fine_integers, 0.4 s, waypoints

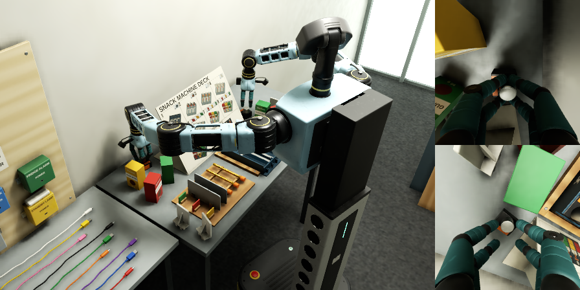R 555 -157 886, 0 0 -100, -70 71 0, 26, tips 19 -21 131, 19 21 131, -19 21 131, -19 -21 131. L 551 413 846, 0 0 -100, 100 9 0, 0, tips 19 8 132, 19 -8 132, -19 -8 132, -19 9 133. Base. Camera -635 977 1948, 61 -49 -63, -62 -78 1
55549,-15691,88577,-11956,29045,-16,2597,1862,-2114,13098,1857,2103,13126,-1857,2107,13083,-1857,-2098,13091,55139,41259,84629,21167,23159,-10,0,1865,802,13177,1857,-797,13217,-1857,-840,13245,-1857,852,13254,0,0,0

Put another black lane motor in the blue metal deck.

55578,-15663,88566,-11993,29039,-26,2605,1863,-2118,13095,1857,2113,13121,-1857,2115,13078,-1857,-2106,13086,55175,41291,87668,21183,23171,-7,1,1868,-640,12451,1857,1451,11987,-1857,1414,12017,-1857,-1501,12026,53,1,-8
